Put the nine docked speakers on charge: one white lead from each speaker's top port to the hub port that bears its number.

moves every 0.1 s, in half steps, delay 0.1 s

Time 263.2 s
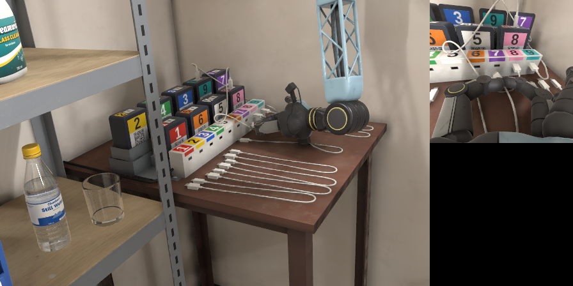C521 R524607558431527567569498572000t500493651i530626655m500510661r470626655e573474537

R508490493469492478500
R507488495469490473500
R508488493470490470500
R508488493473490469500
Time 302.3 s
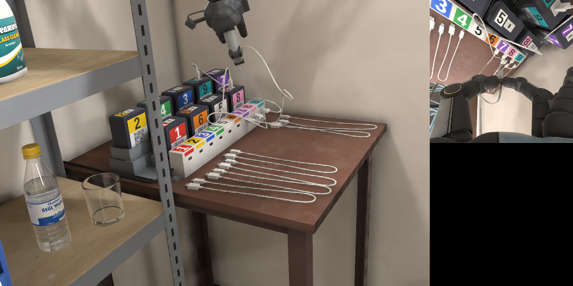C521 R511558559524594525489477597004t500483657i530627655m500511660r470626656e529399486

R492492565498464486500
R493492568496462487500
R495492569495462488500
R493492568495462488500
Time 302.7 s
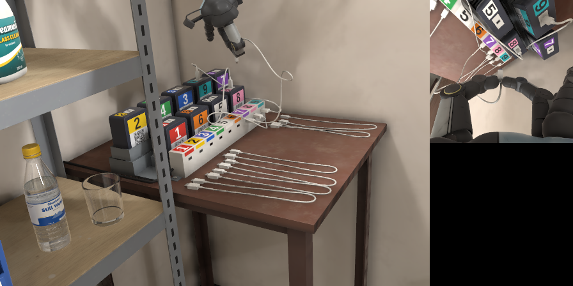C521 R509557571526592529466480592004t500483658i530627655m500511660r470626656e531403491

R491492567494462490500
R489494566492462489500
R486500564490462493500
R480508564491462496500e537530556
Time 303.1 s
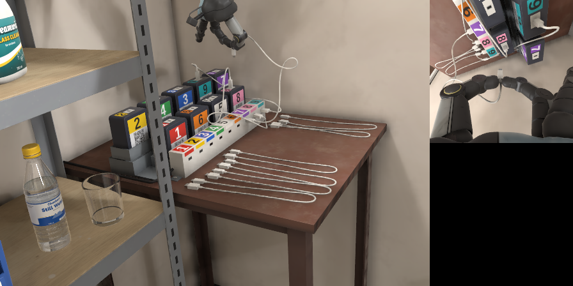C521 R507555585526591532441489580004t500483658i530627655m500511660r470626656e535407500

R475516559491462496500
R469524554488462496500
R462532553490468497500
R462538555494476499500
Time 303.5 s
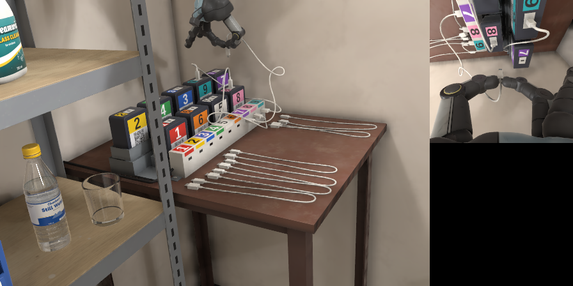C521 R501559598521593530420498560004t500483658i530627655m500511660r470626656e543419514

R468542542498486499500
R476540526
R486526511
hold
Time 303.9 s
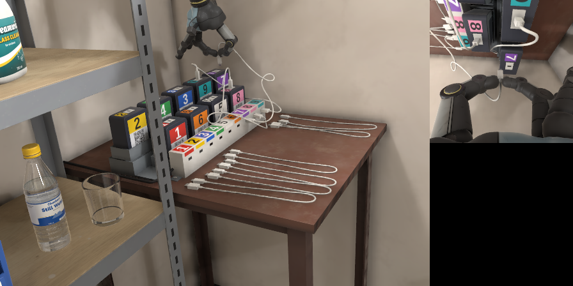C521 R495567606519593530415501553004t500483658i530627655m500511660r470626656e542431517

hold
hold
hold
hold
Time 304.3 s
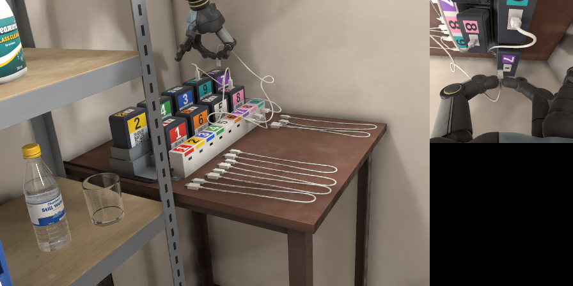C521 R495567606519593531415500553004t500483658i530627655m500511660r470626656e542431517

hold
hold
hold
R495502506
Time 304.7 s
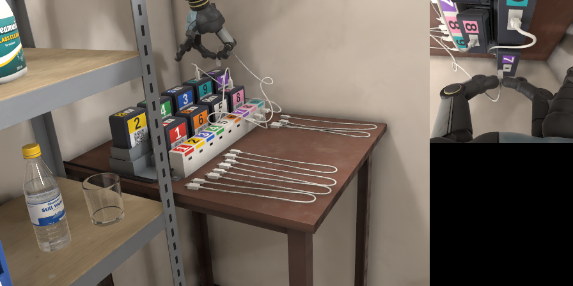C521 R495567606519593531415500553004t500483658i530627655m500511660r470626656e542431517

R491504513503500499500
R489508517504500500500
R488506516504500500500
R492506512
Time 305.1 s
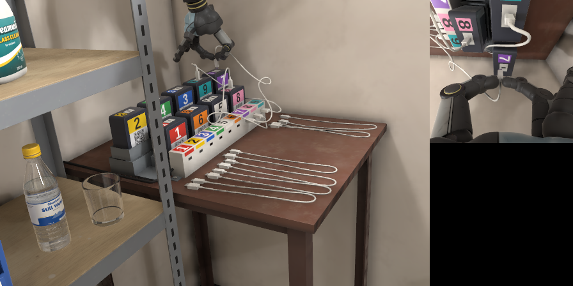C521 R493568609519593533415499553004t500483658i530627655m500511660r470626656e541435517

R495508506503498499500
hold
hold
hold
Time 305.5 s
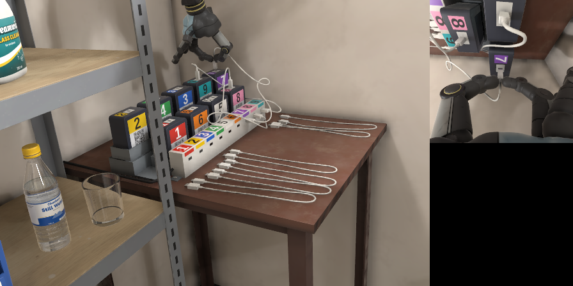C521 R492570610519592534415499552004t500483658i530627655m500511660r470626656e540437517

hold
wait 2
R503500499
R502502501
R502504501
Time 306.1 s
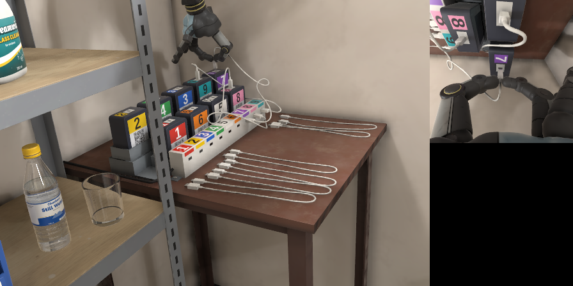C521 R493570610519592534415498552004t500483658i530627655m500511660r470626656e540436517

R500506500
hold
R500506500
hold
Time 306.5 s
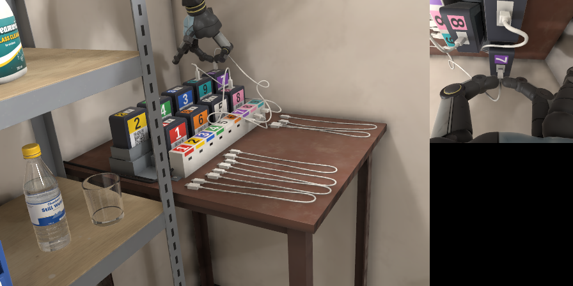C521 R493570610519592534415498552005t500483657i530627655m500511660r470626656e540437517

hold
hold
R501500498
R498498499
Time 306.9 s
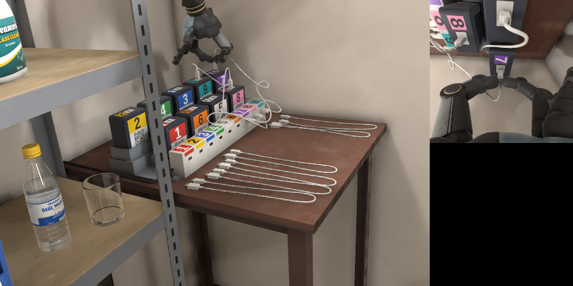C521 R493570610519592534415498552005t500483658i530627655m500511660r470626656e540437517

hold
hold
R500502500
R500506500
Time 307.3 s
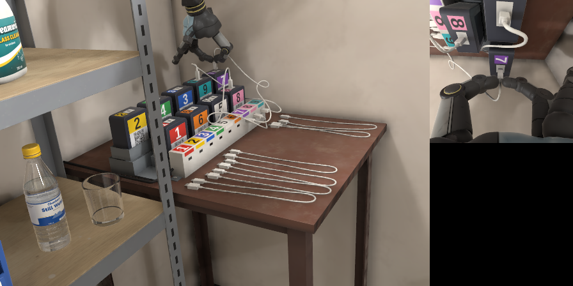C521 R492570610519592534415499552005t500483658i530627655m500511660r470626656e540437517

hold
R500508500
hold
hold
